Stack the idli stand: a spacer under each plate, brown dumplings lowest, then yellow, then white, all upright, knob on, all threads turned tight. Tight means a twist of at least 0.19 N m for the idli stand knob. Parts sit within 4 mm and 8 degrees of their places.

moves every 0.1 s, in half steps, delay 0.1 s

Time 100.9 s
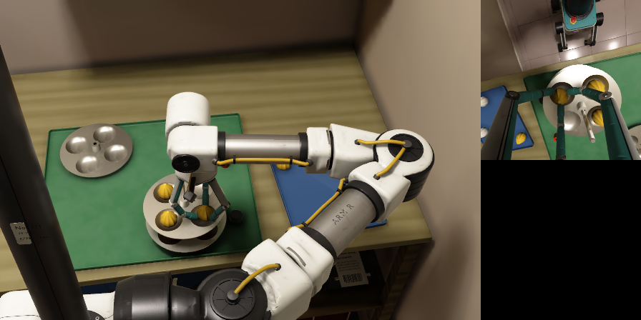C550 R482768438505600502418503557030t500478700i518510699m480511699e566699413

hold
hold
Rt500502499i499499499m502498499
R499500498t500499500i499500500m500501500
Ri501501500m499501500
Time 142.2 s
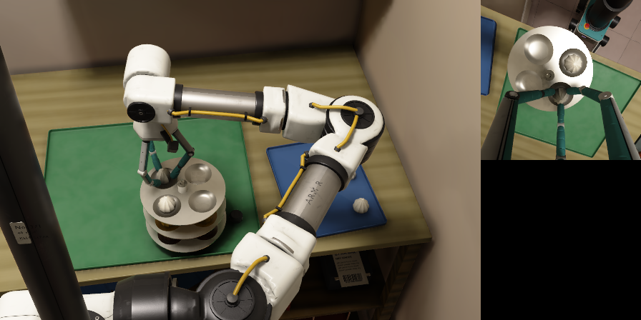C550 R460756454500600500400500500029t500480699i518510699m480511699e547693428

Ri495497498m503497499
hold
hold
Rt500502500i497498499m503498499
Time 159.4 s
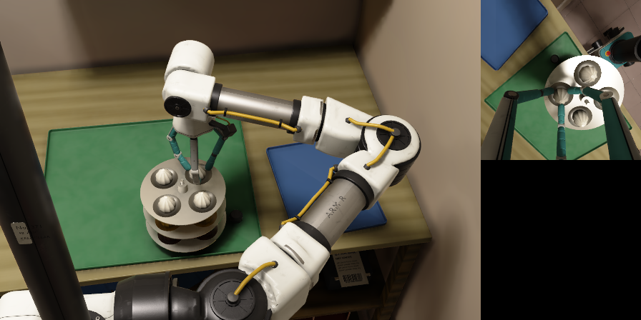C550 R478755457500600500413500450035t500476700i520511699m479514700e560695418

R513416499498514508500i503502500m498500500
R533440498496522509500
R554478497495526511500t500502500i499500500m502498500
R581522500495526513500t500505499i494497499m506496499
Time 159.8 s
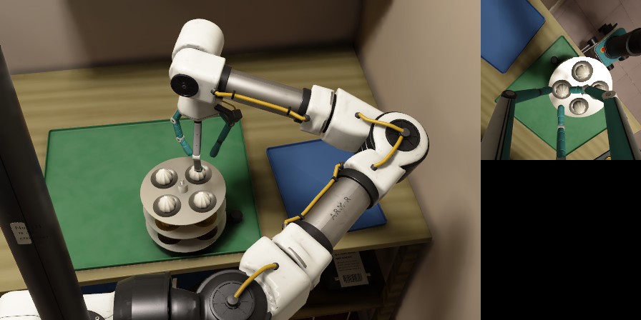C550 R480745457497600500410497456042t500473700i523513699m476514700e562691416

R597550502495524511500t500502500i499499500m502499500
R603570499496520509500e576536412
R598582496496518507500i502501501e567534414
R567594486499514506500e551532428
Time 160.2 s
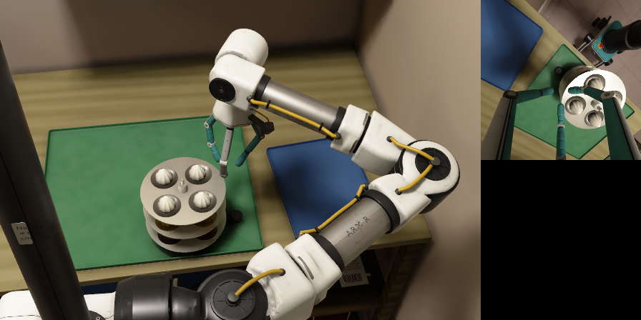C550 R496753457489599497405489470036t500476699i522512699m479512700e573696405

R533602475499512504500
R498608468499510504500
R478606465499510504500
R476592473499510504500
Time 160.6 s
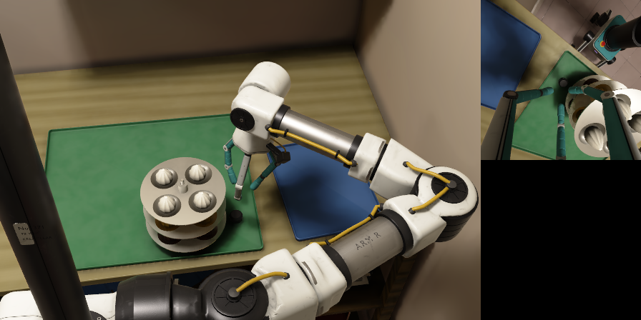C550 R502769454486599497404486477037t500475699i522512700m479512700e580701395

R482572481499510506500
R490544489
hold
hold
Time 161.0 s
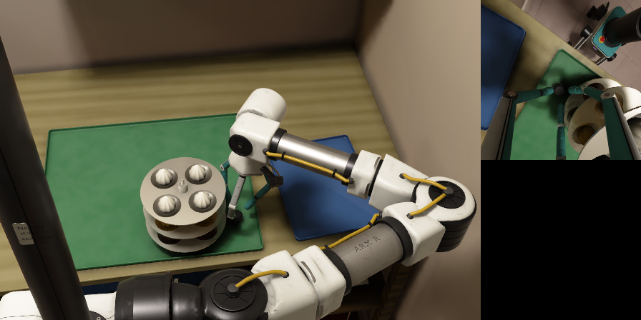C550 R499781451483599497403483482037t500475699i522512700m479512700e580706394

hold
hold
R498514500
R498528500
R496542499
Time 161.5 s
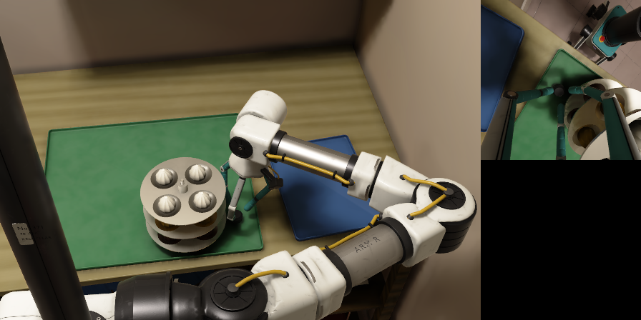C550 R499782451483598497403483482037t500475699i522512700m479512700e580706393

R496542499
R498534500
R499524498
hold
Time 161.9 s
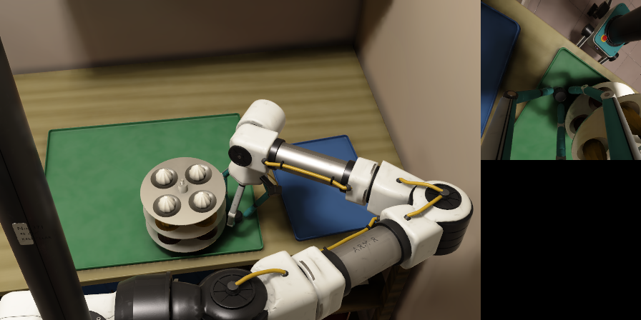C550 R498789451483598497403482482037t500475699i522512700m479512700e580709394

R499504498
hold
Rt500503500i497499500m502498500
Rt500505500i495497500m504497500
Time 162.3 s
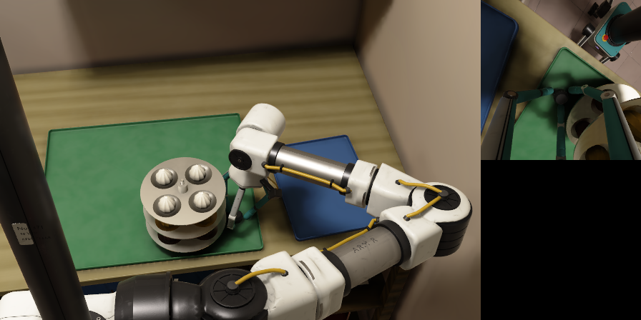C550 R499790451483598497403483482036t500476699i522512700m479512700e580709394

Rt500505500i495497500m504497500
Rt500505500i495497500m505498500
Rt500503499i496498499m504498499
Rt500508497i488493496m512493496
Rt500514495i481489492m519489492
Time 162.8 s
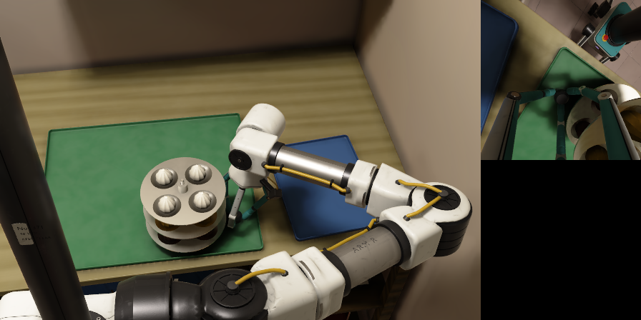C550 R499791451483598497403483482028t500480700i518510700m482510700e580710394

Rt500516495i478487491m521487491
hold
Rt500515495m520489492
Rm521489492
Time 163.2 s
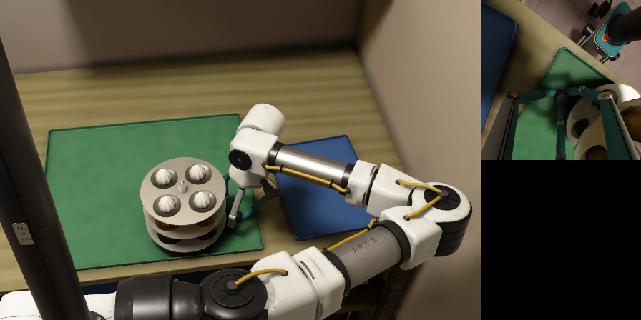C550 R499791451483598497403483482025t500482699i516509699m483509699e580710394

hold
hold
R502478499
R506454500
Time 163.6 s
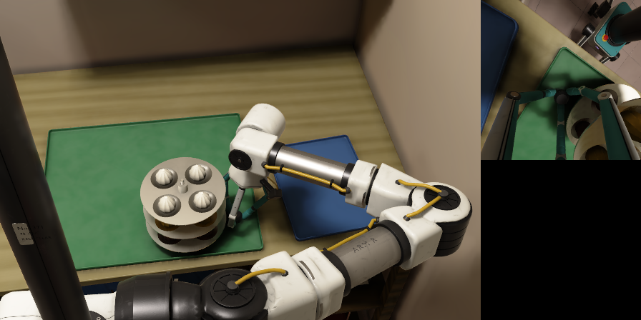C550 R499791451483598497403483482025t500482699i517509699m483509699e580710394

R512420503e509468490
R517396506500494500500
R522380510500484500500
R522372512500474500500
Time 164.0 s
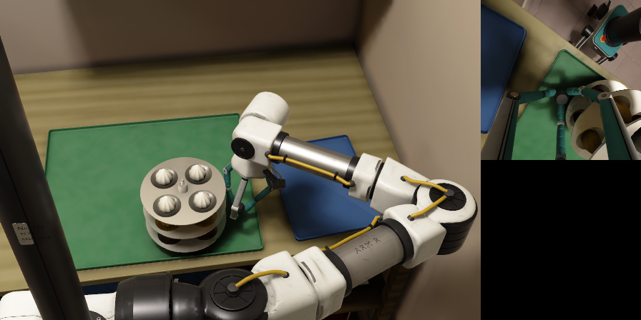C550 R500781452483598497403483482025t500482699i517509699m483510699e581706393

R508374508500464500500
R487380501500456498500
R459386492499452498500e472462545
R435390481499450498500i478489491
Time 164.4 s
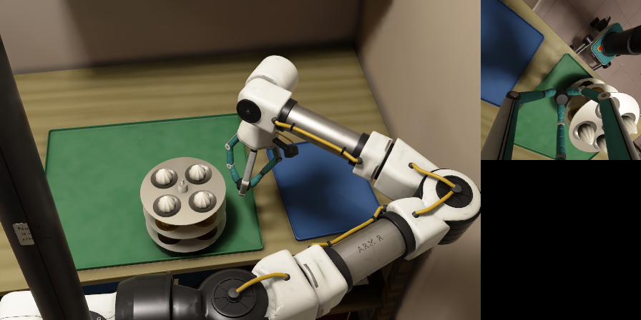C550 R503761453483598494408482465025t500482699i517509699m483510699e580700394

R411402475498450500500
R394420471500450500500
R379448473500450500500
R374474474500452500500e424482580
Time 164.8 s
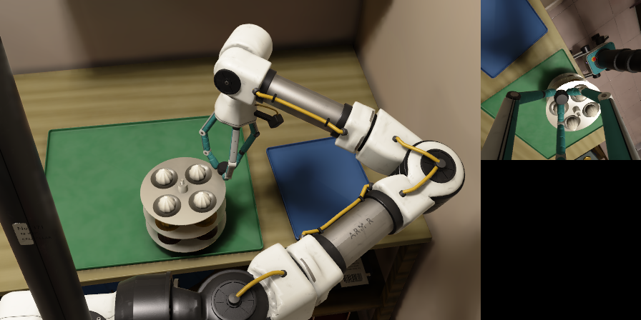C550 R491745450486599490421483441025t500482699i516510699m483509699e572694405

R392498479500454500500e434490566
R419512486500462500500
R453514490500474502500
R479508495500486502500
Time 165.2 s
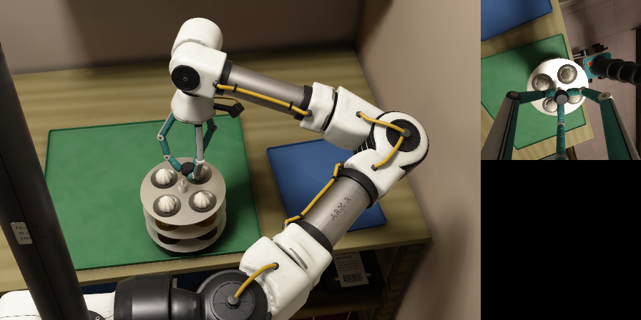C550 R475743447490599487437483424025t500482699i516510699m483509699e561691417

R493502496
hold
hold
R499508498
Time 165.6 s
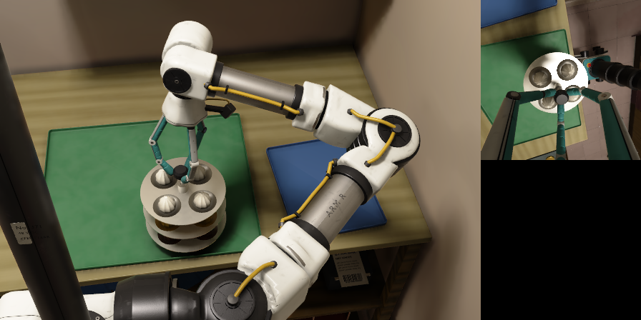C550 R471744446490598486444483419025t500482699i516510699m483509699e559692419

R500516498
R500522498
R500520498
R499516498
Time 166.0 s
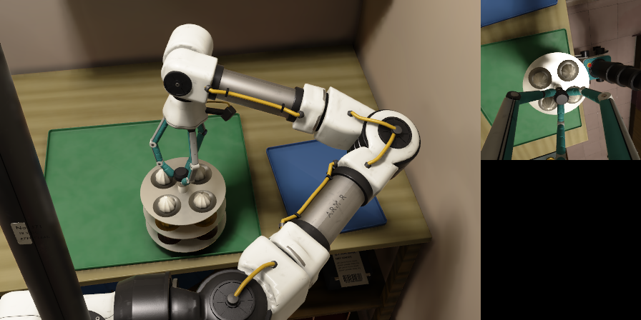C550 R471746446490598486444483419025t500482699i516510699m483509699e559693419

R497514497i479487491m522489491
hold
R497504497
hold
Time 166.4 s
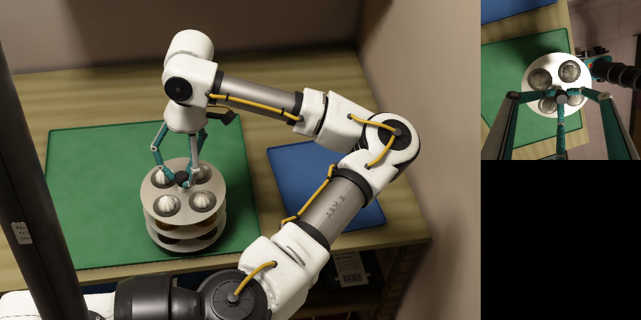C550 R471749447490598486444483419025t500482698i516509699m483509699e559694419

hold
Rt500507498i489494496m511495496
Rt500499500i499500500m500500501
Ri501500500m499500500
Rt500499500i501500500m499501500
Rt500498500i502501500m499501500
Rt500498500i502501500m498501500
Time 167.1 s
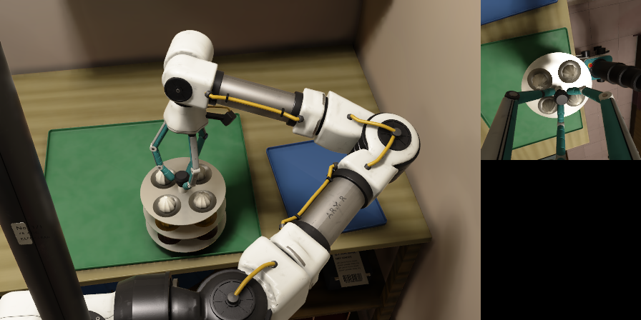C550 R471749447490598486444483419029t500480699i518510699m481510699e559694419

Rt500495500i504502500m496502500
hold
Rt500497501
Ri501501500m499501500
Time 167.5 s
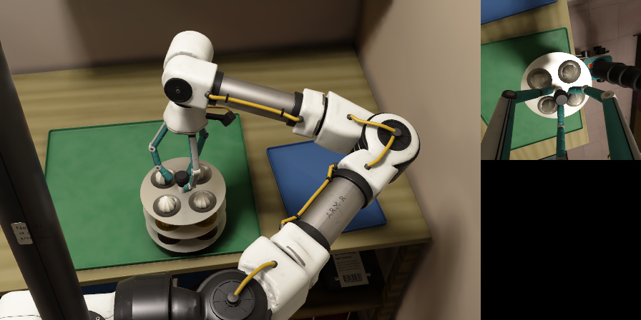C550 R471749446490598486444483419039t500474699i522513700m478513699e559694419

R499498498505500497500
R497496495513500491500
R494496492520500486500
R492496490525500484500
R494498490520504485500m501500500
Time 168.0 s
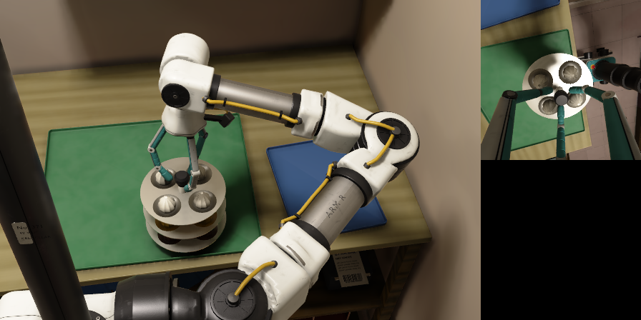C550 R471749446493599491443489418040t500474700i523513700m477513699e559694419

R496498493513508489500
R497498497505490495500
R496496499502452499500
R499496498500414500500e505508497
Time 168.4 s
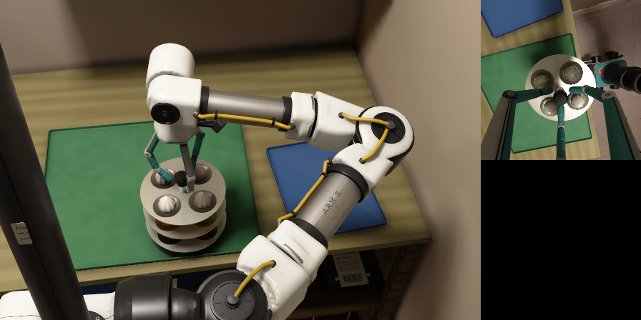C550 R471749446500600500441500419039t500474700i523513700m478513699e557692421

R499496498500390500500
R499496498500382500500
R497498497500380500500
R497496497500378500500e500512500
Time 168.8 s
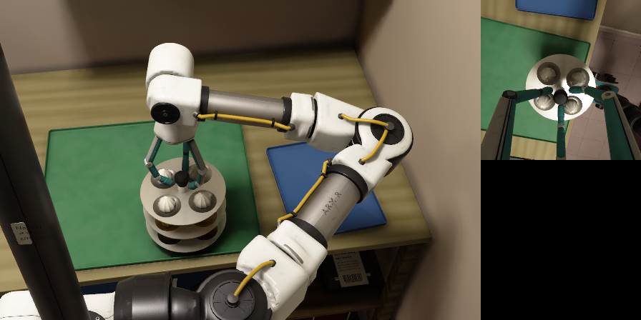C550 R471749446500600500491500400039t500474700i523513700m478513699e557693421

R497496497500378500500
R497496497500378500500
R499496498500378500500
R498496500500396500500t500505500i496497500m504497500e502510499
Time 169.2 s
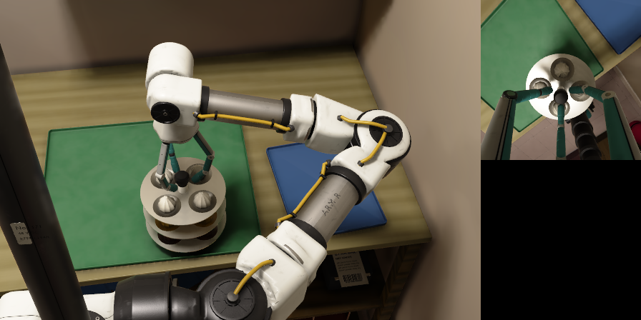C550 R470749446500600500555500417039t500474700i523513700m478513699e556695421

R498496500500426500500
R497498497502482500500t500505500i496498500m504497500
R497498497502546500500t500505500i495498500m504498500
R499498498500598500500t500504499i495497499m505497499
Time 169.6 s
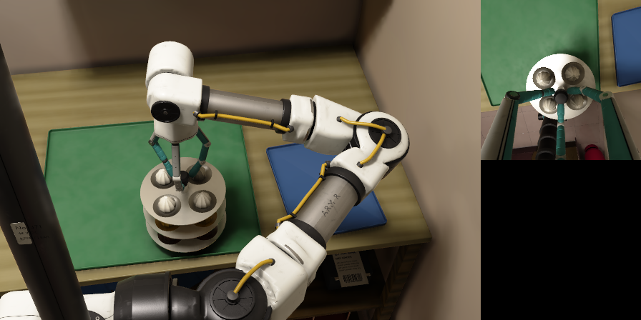C550 R471749446500600500586500450030t500479700i519511700m481511699e556696421

R499498498500628500500t500509497i488493496m511493496e508486494
R499498498500638500500t500514495i481490493m517489493
R499498498500642500500i481491493
R499498498500642500500t500510497i485493495m513492495
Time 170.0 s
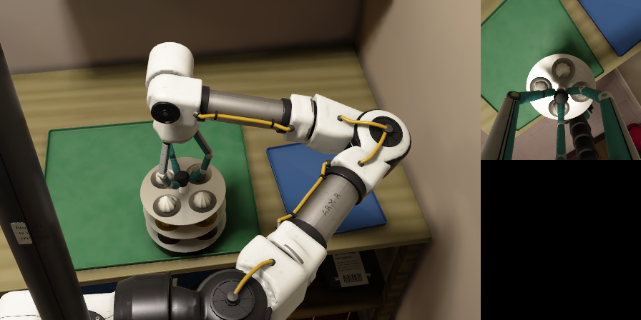C550 R470749446500600500543500410025t500482699i518509699m484510699e556695421

R499498498500642500500e503486495
R499498498500642500500i485494495
R499498496500642500500
R499498496500642500500e508482492
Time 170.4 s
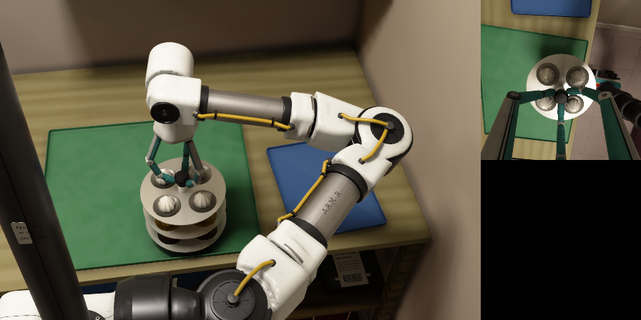C550 R470749446500600500475500403025t500482699i518509699m484510699e557692421

R499498496500642500500
R499498496500642500500
R499498496500642500500
R499498498500644500500t500512496i484492494m516491494
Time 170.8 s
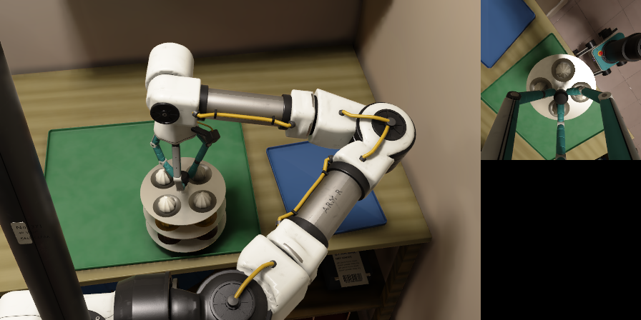C550 R471749446500600500409500458025t500482699i517510699m483509699e557690420

R499498498500644500500t500510497i486493495m514492495e506486493
R497496497500642500500
R497496497500642500500t500509497i486492495
R497498497500642500500
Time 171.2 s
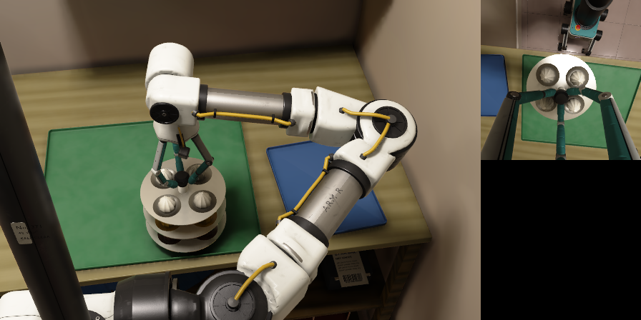C550 R471749446500600500407500536025t500482699i517510699m483510699e557687420

R497498497500642500500e506486493
R497498497500642500500
R499496498500642500500
R499496498500642500500e506482491
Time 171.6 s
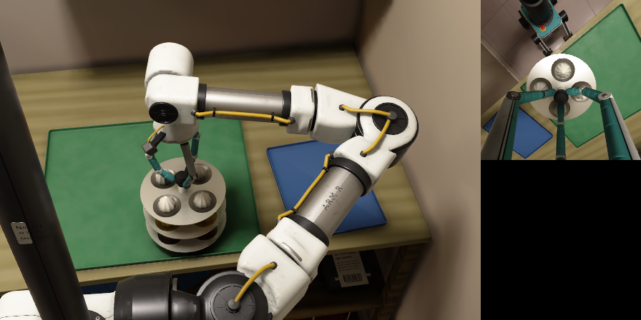C550 R471749446500600500460500592025t500482699i517509699m483509699e557685419

R499496498500642500500
R497498497500642500500
R497498497500644500500
R497498497500644500500
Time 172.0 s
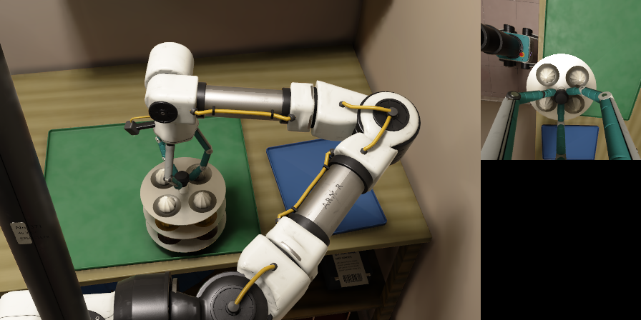C550 R471749446500600499537501593025t500482699i517509699m484510699e557682418

R499496498500642500500e507482489
R499496498500618500500
R499496498500576500500
hold
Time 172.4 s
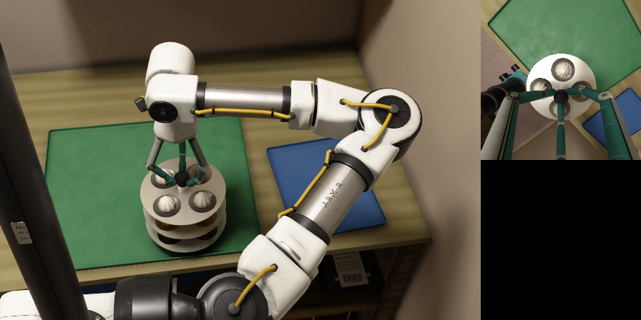C550 R470749446500600499591501541025t500482699i517509699m484510699e557679418

hold
Rt500510497i484493494m514491494
hold
Rt500508498i487495496m511493496
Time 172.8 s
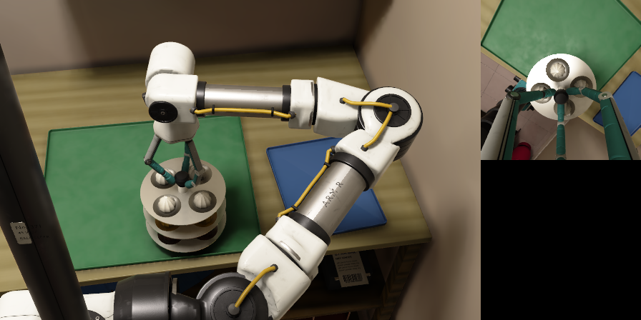C550 R470749446499600499597501526025t500482699i517509699m484509699e557679417

Rt500503499i496498499m504498499
Rt500499500i501500500m500501500
Rt500499500i501500500m499501500
Rt500498500i501501500m498501500
Rt500498500i502501500m498501500
Rt500497500i503502500m497501500
Rt500497500m497501500
Rm498501500
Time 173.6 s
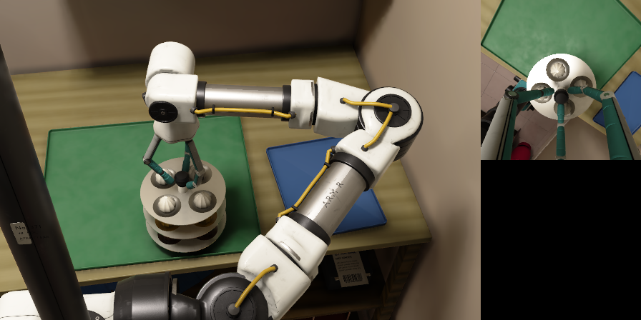C550 R470749446499600499597501526034t500477699i521512699m480512699e557679417

Rt500498500
Ri500501500m499501500
R496498499
R496498501500502500500
R496498501500506500500
R496498501500504498500
R496498499502464499500
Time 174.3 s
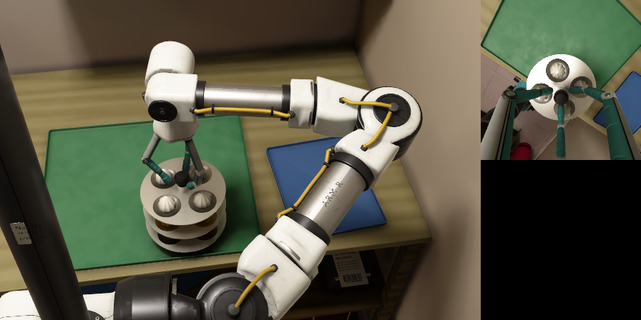C550 R470749447499600499597501525038t500475699i522513699m478513699e557679418

R497498497502416500500
R499498498500378500500e507516498
R501498496500360500500
R499496498500354500500
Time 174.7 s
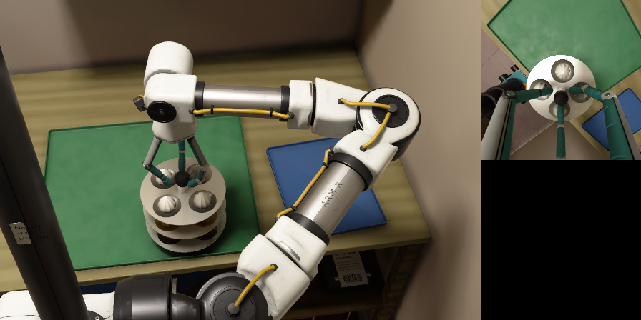C550 R470749447500600500583500556038t500475699i522513699m478513699e557680418

R499498498500352500500
R499498498500352500500
R499498498500352500500e504516501
R499498498500352500500
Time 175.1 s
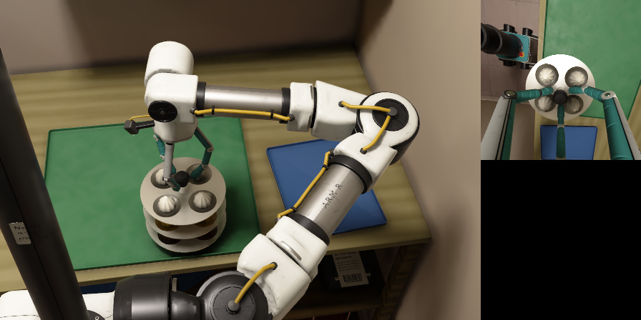C550 R470749447500600500526500596038t500475699i522513699m478513699e557683419

R499498498500352500500
R498496500500352500500
R499498498500352500500
R499498498500352500500e502514500
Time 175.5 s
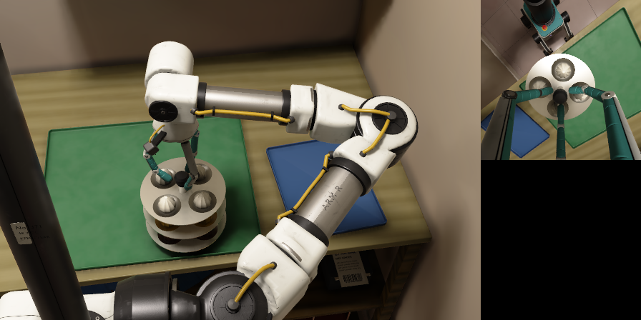C550 R470749447500600500439500579038t500475699i522513699m478513699e557686419

R499498498502352500500
R499498498502352499500
R499498498500352498500
R498498500500352498500
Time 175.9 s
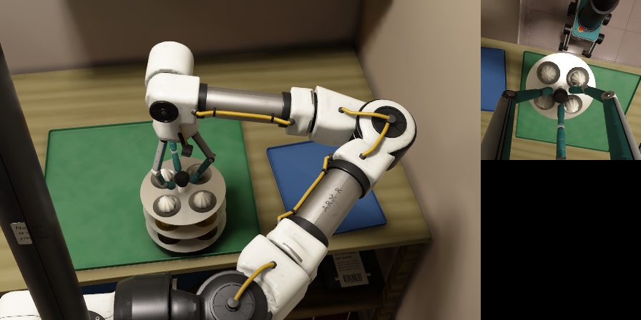C550 R470749447500600500400500508038t500475699i522513699m478513699e557688420

R496498499500352500500e502518500
R498498500500352500500
R499496498500352500500
R497498497500352500500e504516499
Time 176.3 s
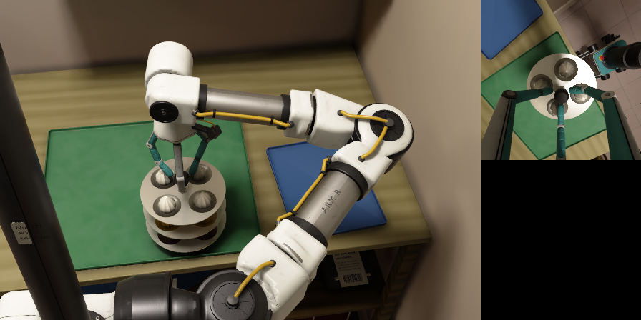C550 R470749447500600500426500432038t500475699i522513699m478513699e556691421

R496498499500352500500
R497498497500352500500
R497498497500352500500
R497498497500352500500e504518499
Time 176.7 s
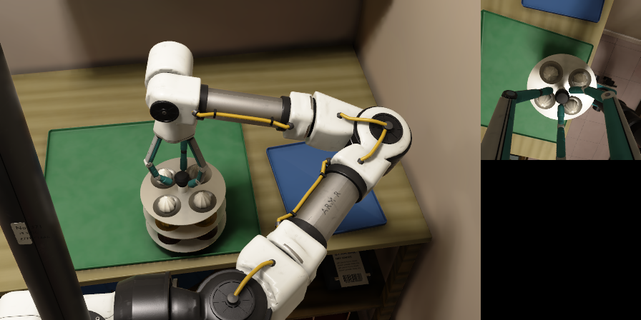C550 R470749447500600500500500400038t500475699i522513699m478513699e556694421

R497498497502352500500
R499498498502352500500
R499498498500358500500t500502500i498499500m502499500e502514499
R499498498500392500500t500504500i496497500m504498500
